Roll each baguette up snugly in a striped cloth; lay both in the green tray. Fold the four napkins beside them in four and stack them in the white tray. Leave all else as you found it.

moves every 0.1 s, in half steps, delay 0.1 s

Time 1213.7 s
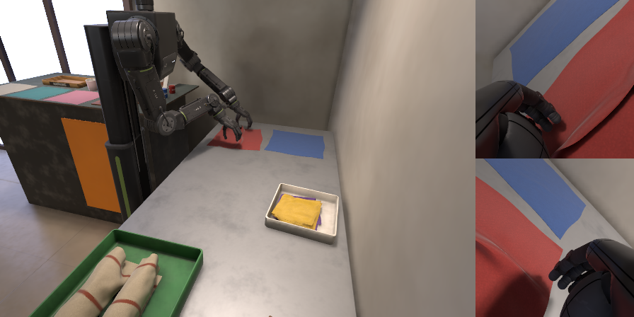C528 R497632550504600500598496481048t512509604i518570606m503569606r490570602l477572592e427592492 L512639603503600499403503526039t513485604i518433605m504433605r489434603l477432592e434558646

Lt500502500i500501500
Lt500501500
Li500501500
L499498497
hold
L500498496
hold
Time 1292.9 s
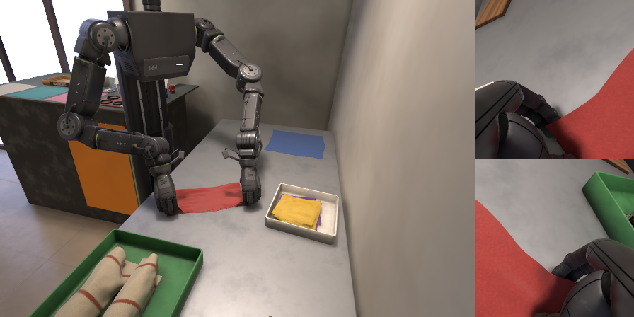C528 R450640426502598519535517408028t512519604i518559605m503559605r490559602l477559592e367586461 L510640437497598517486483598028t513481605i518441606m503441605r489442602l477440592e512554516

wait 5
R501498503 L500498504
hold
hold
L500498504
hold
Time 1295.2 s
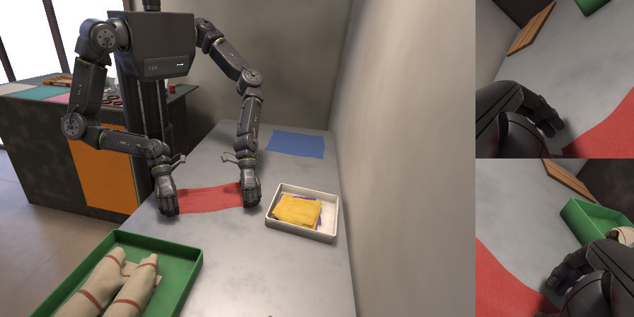C528 R452640420512599492533489406027t513520604i518558605m503559605r489559602l477561592e367588466 L511640431501599489486511598026t513480604i518441605m504441605r489441602l477439592e513560523

R506496478 L502496480
R507492481497500498500 L503492483497500498500
R504486489e504496486 L500486488
R506480494497500498500e503496488 L497480494496500500500
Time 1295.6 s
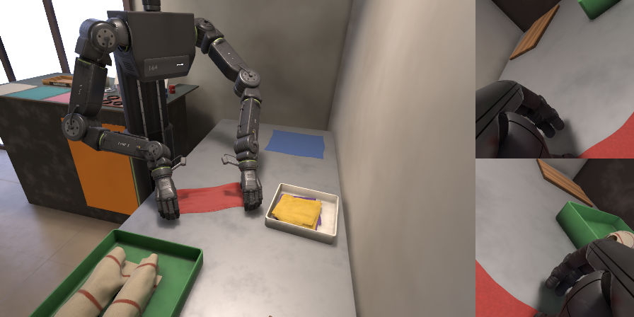C528 R454640416513599490532486406027t513520604i518558605m503559605r489559602l477561592e368588465 L511640427502599487486514598026t513480604i518441605m504441605r489441602l477439592e511560520

R505474499 L495474497
R504472500496500500500 L493472500496500500500
R505472503 L494472499
R505474503496500500500 L496474500496500500500
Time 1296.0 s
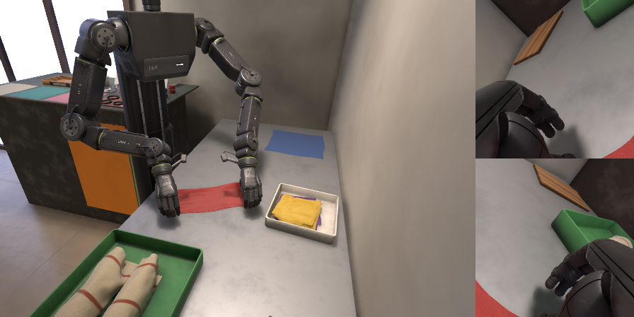C528 R454636415513598488532484407027t513520604i518558605m503559605r489559602l477561592e368587463 L510636426502599484486516598026t513480604i518441605m504441605r489441602l477439592e512559521

R505478503 L496478500
R503482502 L496482502
L496490502
hold
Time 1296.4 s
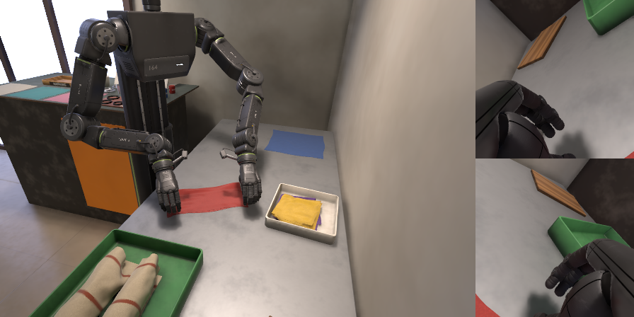C528 R455632415513598487532483407027t513520604i518558605m503559605r489559602l477561592e368587463 L510632426502599483486517598026t513480604i518441605m504441605r489441602l477439592e514558522

hold
hold
R499496509498498499500t500494500i500507500m500506500r500506500l500507500 L497496510500498500500t500505500i500495500m500495500r500494500l500495500
R502494517498494499500t500490500i500510500m500510500r500510500l500510500 L493494519500496500500t500510500i500490500m500490500r500490500l501492500
R505488531501488498500 L488488537499492502500r500491500
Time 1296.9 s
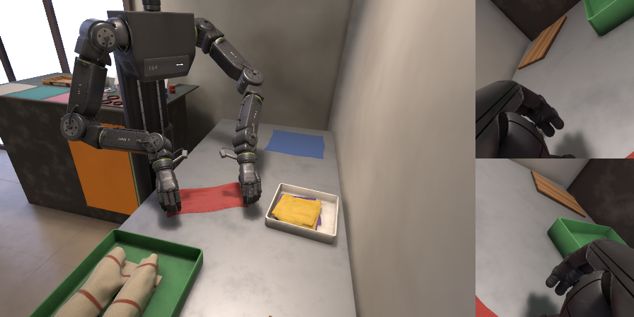C528 R455632416514598487533483407033t513517604i518562605m503562605r489563602l477565592e368587463 L510632426502599483486517597032t513482604i518439606m504438606r489438602l477436592e514558523

R510482543501482498500 L484484551499488502500l500495500
R513478556501474498500 L480478569498482503500e527520572
R515474569500468500500 L474472584498478503500
R518470580501464498500 L469470596498476503500
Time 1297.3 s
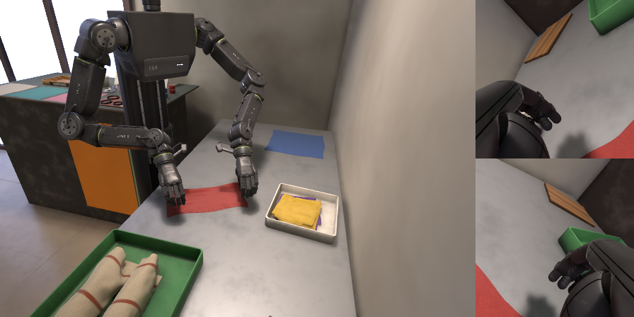C528 R457629423516598488543483411046t513510604i518568605m503569605r489569602l477570592e366587463 L507629435502598483478517596046t513490604i518432605m504431606r489431602l477430592e517561531

R520468584501460498500 L466468601498474503500
R521474587503458499500e486488485 L467472604499474506500
R522480585503458499500e491488481 L465480602499472506500
R523488583504458500500 L462490600500472507500
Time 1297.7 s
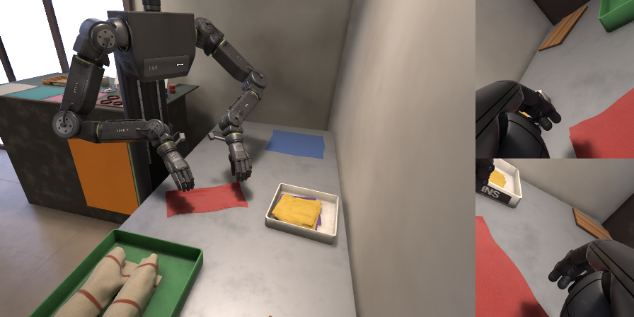C528 R461624437518598493562483423046t513510604i518568605m503569605r489569602l477570592e362586463 L502624451503598482464518591046t513490604i518432605m504431606r489431602l477429592e520565547

R524496581503456502500 L461498598500472507500e493520568
R523506579503456502500 L458506596502474508500e488520563
R525512580505454503500 L458512596502474508500e483520560
R526516578505454503500 L457518593502472508500e477522558
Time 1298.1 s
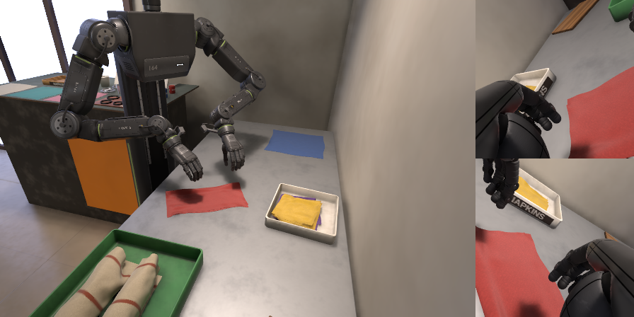C528 R465624450518598499579485440046t513510604i518568605m503569605r489569602l477570592e362584460 L495624467501598482449516584046t513490604i518432605m504431606r489431602l477429592e519569559

R526516578505454503500 L457518593502472508500
R525516575505454503500 L459520589502474508500
R523516572505456503500 L459518585502476508500
R522514562505462503500 L465516575501478505500
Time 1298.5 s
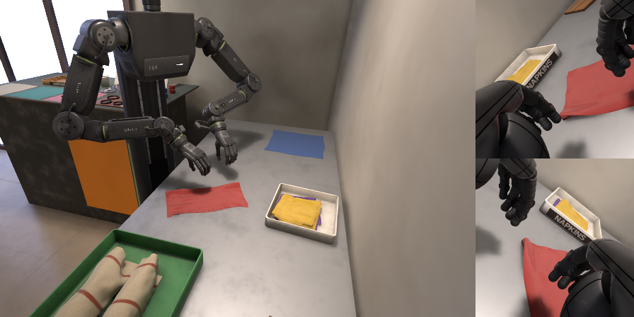C528 R469627464516599506592488463046t513510604i518568605m503569605r489569602l477570592e366584457 L488627483499599483436513575046t513490604i518432605m504431606r489431602l477429592e515572569

R518512552505468503500 L470514563501482505500
R514510539503476502500 L477510547501486503500e488506525
R509506528502484501500 L483506532501490503500
L490502517
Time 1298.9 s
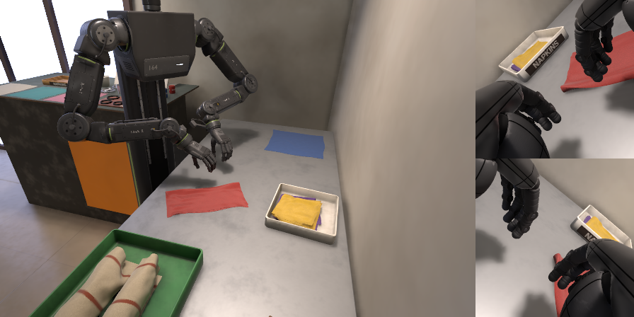C528 R472629472512599510597490479046t513510604i518568605m503569605r489569602l477570592e371584454 L484629493498599483428511568046t513490604i518432605m504431606r489431602l477429592e512575577

L495502509
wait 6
L498500499
hold
hold
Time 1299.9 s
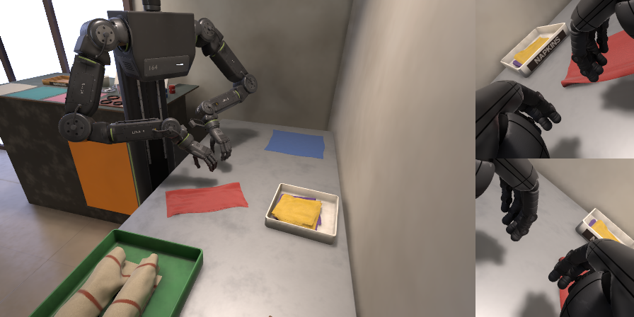C528 R473629473512599511598490482046t513510604i518568605m503569605r489569602l477570592e372584454 L483630494498599483427510567046t513490604i518432605m504431606r489431602l477429592e511575578

hold
hold
B501495505
B503487514
B506477524
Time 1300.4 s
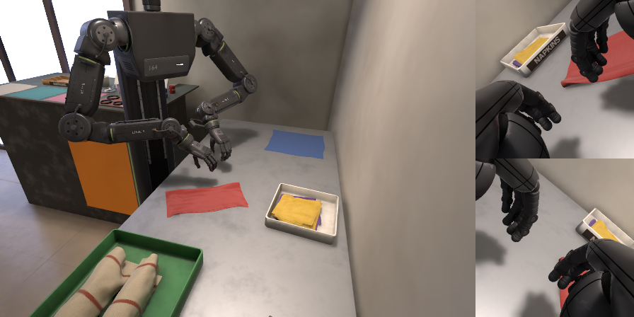C528 R473629473512599511598490482046t513510604i518568605m503569605r489569602l477570592e372584453 L483630494498599483426510567046t513490604i518432605m504431606r489431602l477429592e510575577

B509468533
B511459541
R498500496 B514452549
B516446556
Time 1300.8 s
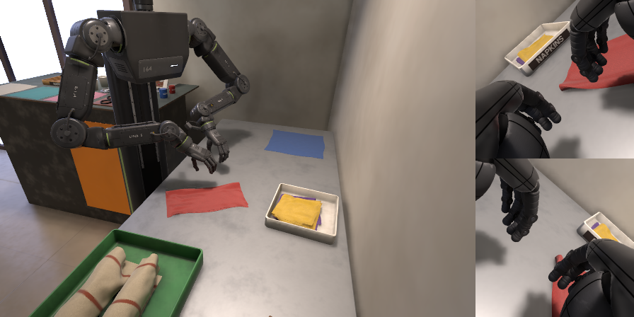C528 R472629467511599512599490491046t513510604i518568605m503569605r489569602l477570592e373584437 L480630489500599483420510560046t513490604i518432605m504431606r489431602l477429592e500575574

B517441561
B519437565
B520435567
B520434568
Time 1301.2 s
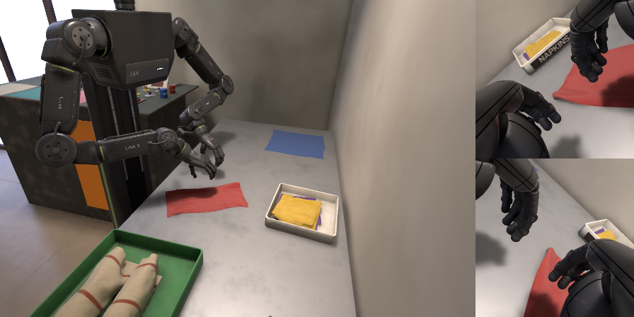C528 R472629456509599514599490509046t513510604i518568605m503569605r489569602l477570592e380584409 L476630478503599483411510544046t513490604i518432605m504431606r489431602l477429592e480575566

B520435568
B519437566
R499500502500498500500 B518440562
B517444557
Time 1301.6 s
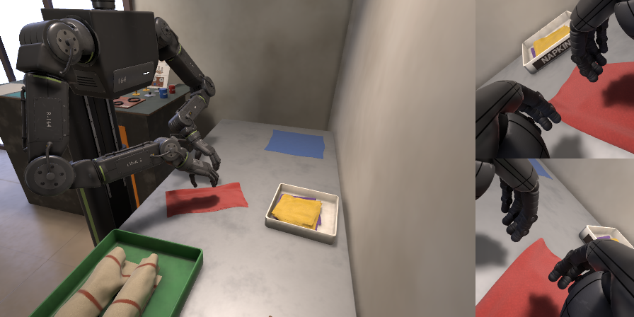C528 R474629442506599515595490529046t513510604i518568605m503569605r489569602l477570592e394584378 L474630465506599484404510525046t513490604i518432605m504431606r489431602l477429592e460575553

B515450551
B512457544
B509465536
B507474527
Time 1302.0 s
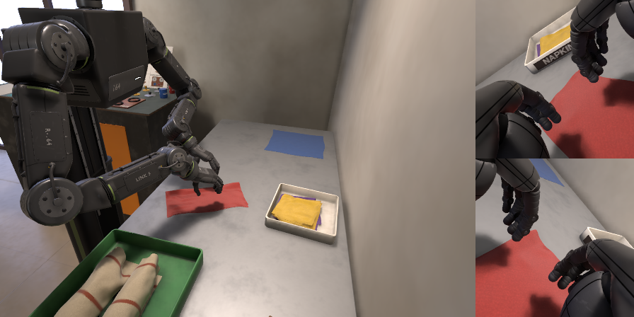C528 R478630432503599516589490545046t513510604i518568605m503569605r489569602l477570592e409584357 L474630455508599486401510510046t513490604i518432605m504431606r489431602l477429592e447575539

B504484518
B502493508
hold
hold
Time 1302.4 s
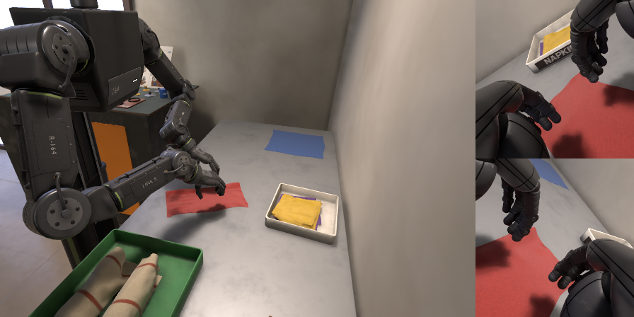C528 R480629430502599517586490550046t513510604i518568605m503569605r489569602l477570592e415584350 L475630452509599486401510504046t513490604i518432605m504431606r489431602l477429592e442575535

hold
hold
hold
R498504499 L498504499
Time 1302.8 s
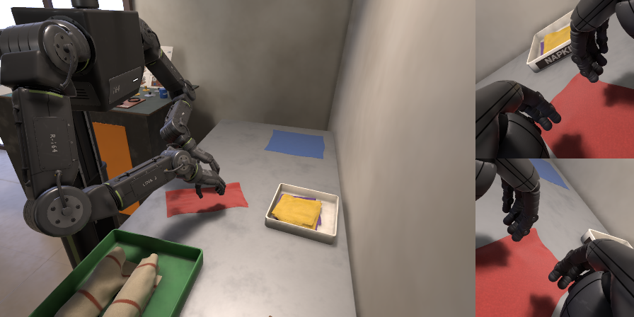C528 R480629430502599516586490550046t513510604i518568605m503569605r489569602l477570592e415584350 L475630453509599486401510504046t513490604i518432605m504431606r489431602l477429592e442575535

R497512501501500503500 L497512501499500502500
R497524501499500506500 L496524500499500506500
R497534501497500510500 L496532500498500511500
R497540498497500510500 L496538500498500511500
